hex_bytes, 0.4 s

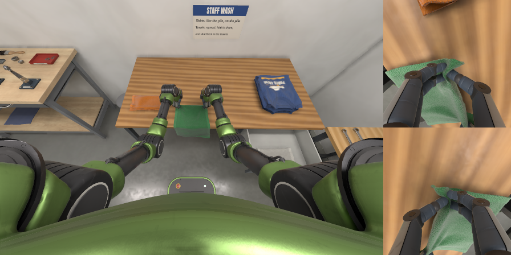R 101 793 592, 0 100 0, 40 -1 -92, 0, tips 0 -7 142, 12 8 145, -12 9 145. L -101 792 593, 0 100 0, 41 0 91, 0, tips 0 8 143, 12 -8 145, -12 -8 145. Base. Head 0 63. Camera 1663, 0 89 45, 100 0 0

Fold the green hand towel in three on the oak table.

7FA80E7F5800800800FFF8008008008008008008008008007FA7F37F5800800800FFF80080080080080080080080080087E801800800800
